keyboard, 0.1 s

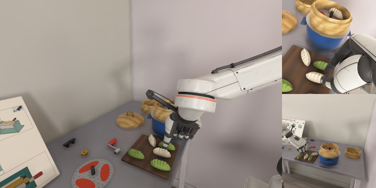R 105 334 447, -27 95 13, 50 2 87, 0, tips 22 52 177, 23 81 179, 9 62 105, -14 57 94, -30 56 85. Base. Camera 428, 0 29 96, 100 0 0

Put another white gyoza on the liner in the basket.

> f1 w1
